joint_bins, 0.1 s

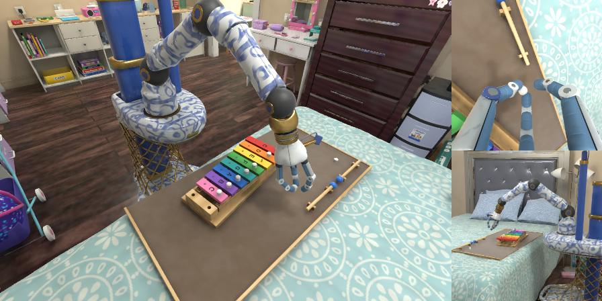R joints -18 47 -20 80 26 35 42, 706 67 116, 39 5 -92, 54 -82 18, 20, tips 0 -17 150, 19 11 146, -12 7 146. Torso joints 416. Base. Camera 872 -377 597, -56 53 -64, 68 73 1

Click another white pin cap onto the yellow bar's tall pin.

121 116 128 149 127 118 129 8 128 128 128 128 128 128 128 128 128 128 128 128 128
